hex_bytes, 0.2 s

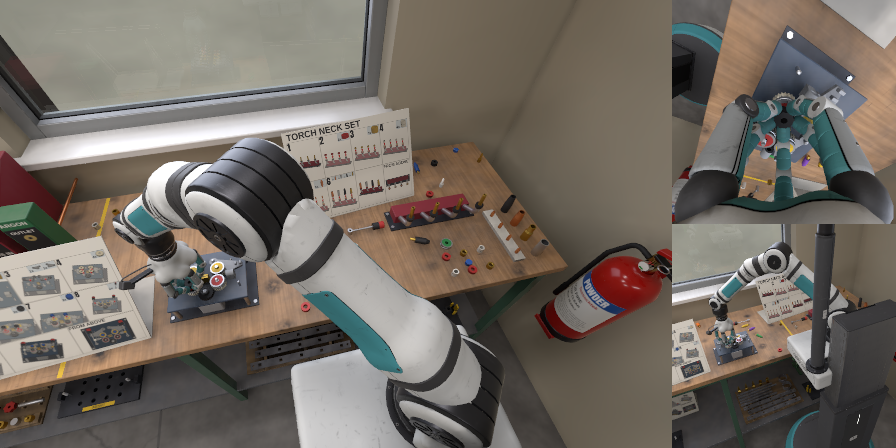R -372 733 371, 0 100 0, 18 0 98, 20, tips 0 -18 147, 17 -5 147, 10 15 146, -11 14 147, -17 -6 146. Base. Camera 1701, 0 80 61, 100 0 0

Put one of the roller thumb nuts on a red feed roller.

800800800800800800DCA8007CE8158527E581282482D8167D48358137CD7F3813800800800
